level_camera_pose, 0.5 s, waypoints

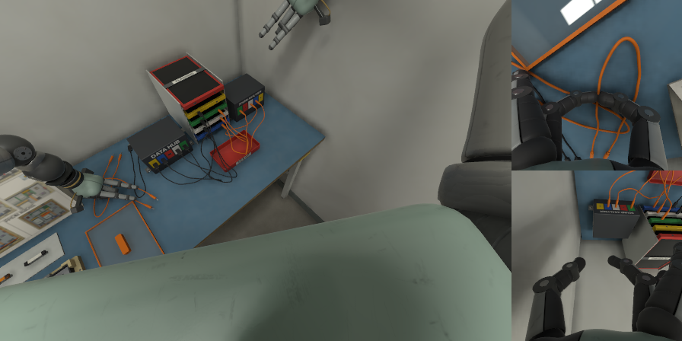R 95 302 683, -36 88 32, -65 1 -76, 33, tips 0 -26 145, 23 102 129, 0 25 147, -23 98 133. L -550 658 245, 6 100 1, -99 6 -13, 0, tips 0 10 129, 23 -95 136, 0 -6 132, -23 -95 136. Base. Camera 660, 0 88 48, 100 0 0
R524575421464588532435501424033t500500500i500500500m500500500r500500500 L363665311506600501401506487000t500500500i500500500m500500500r500500500 B500500500

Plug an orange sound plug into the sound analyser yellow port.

R524575421463587532435501424034m500501500r500504496 L362665311506600501401506487000t500495497i500506505m500510494r500505504
